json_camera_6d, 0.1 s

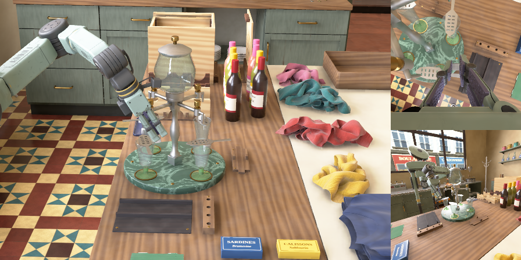R -108 4 1580, 45 73 52, 33 40 -85, 16. Base. Camera 858, 2 -91 -42
{"arm": {"position": [-0.108, 0.004, 1.580], "rotation": [0.832, -0.552, 0.065, 0.332, 0.400, -0.854], "gripper": 0.016}, "base": [0.000, 0.000, 0.000]}

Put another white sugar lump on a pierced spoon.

{"arm": {"position": [-0.062, 0.005, 1.589], "rotation": [0.749, -0.645, 0.149, 0.480, 0.373, -0.794], "gripper": 0.014}, "base": [0.000, 0.000, 0.000]}
